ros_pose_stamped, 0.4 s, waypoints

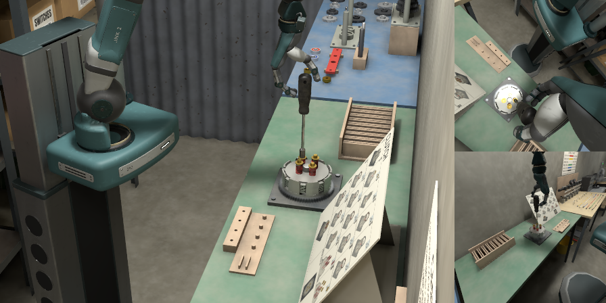R 422 320 296, 56 22 -80, -74 -29 -60, 53, tips 15 13 124, 24 81 125, 7 81 125. Base. Camera 1182 -1097 1041, -50 71 -50, 83 56 -2
pose: {position: {x: 0.4222, y: 0.3199, z: 0.2961}, orientation: {x: -0.784, y: 0.532, z: -0.178, w: 0.264}}
gripper: {position: 0.0531}
thumb: {thumb_x: 0.0152, thumb_y: 0.0128, thumb_z: 0.1241}
index: {index_x: 0.0238, index_y: 0.0809, index_z: 0.1253}
middle: {middle_x: 0.0066, middle_y: 0.0810, middle_z: 0.1249}
base: {forward: 0.0000, left: 0.0000, turn_left: 0.000}

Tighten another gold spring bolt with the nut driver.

pose: {position: {x: 0.4222, y: 0.3202, z: 0.2961}, orientation: {x: -0.786, y: 0.530, z: -0.177, w: 0.264}}
gripper: {position: 0.0433}
thumb: {thumb_x: 0.0152, thumb_y: 0.0178, thumb_z: 0.1241}
index: {index_x: 0.0238, index_y: 0.0759, index_z: 0.1253}
middle: {middle_x: 0.0066, middle_y: 0.0760, middle_z: 0.1249}
base: {forward: 0.0000, left: 0.0001, turn_left: 0.000}
